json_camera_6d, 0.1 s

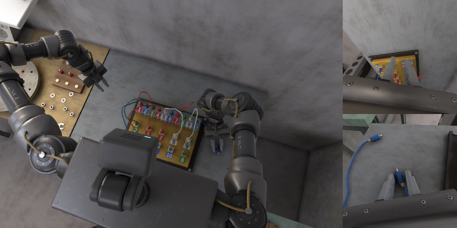R 227 170 1219, 12 89 43, -99 14 0, 26. L -311 -126 1146, 27 48 83, 68 -70 19, 21. Base. Camera 1238, -4 -30 -95
{"right": {"position": [0.227, 0.170, 1.219], "rotation": [0.056, 0.427, -0.903, -0.991, 0.135, 0.003], "gripper": 0.026}, "left": {"position": [-0.311, -0.126, 1.146], "rotation": [-0.678, -0.521, 0.518, 0.685, -0.704, 0.189], "gripper": 0.021}, "base": [0.000, 0.000, 0.000]}

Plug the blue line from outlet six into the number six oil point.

{"right": {"position": [0.228, 0.170, 1.221], "rotation": [0.056, 0.429, -0.901, -0.991, 0.136, 0.003], "gripper": 0.026}, "left": {"position": [-0.311, -0.126, 1.145], "rotation": [-0.679, -0.521, 0.518, 0.685, -0.704, 0.190], "gripper": 0.021}, "base": [0.000, 0.000, 0.000]}
